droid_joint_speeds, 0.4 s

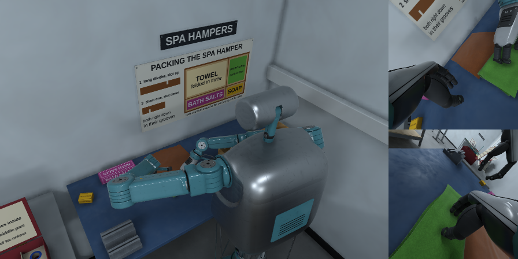R joints 60 -6 -82 48 86 -49 -52, 440 130 20, -1 0 -100, -7 100 0, 45, tips 15 17 124, 21 76 125, 4 77 125. L joints 78 76 -102 119 40 -43 57, 436 332 122, -1 0 -100, -99 15 1, 30, tips 15 -24 125, 21 -69 125, 4 -70 125. Torso joints 381. Base. Camera -557 628 1200, 70 -38 -60, -46 -89 2

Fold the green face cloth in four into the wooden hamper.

[-0.01, -0.01, 0.01, -0.04, 0.01, 0.00, -0.03, 0.65, 0.000, 0.013, 0.000, 0.000, -0.013, 0.000, 0.000, -0.015, 0.000, 0.00, 0.00, 0.00, 0.00, 0.00, 0.00, 0.00, 0.68, 0.000, 0.000, 0.000, 0.000, 0.000, 0.000, 0.000, 0.000, 0.000, 0.000, 0.000, 0.000, 0.000]
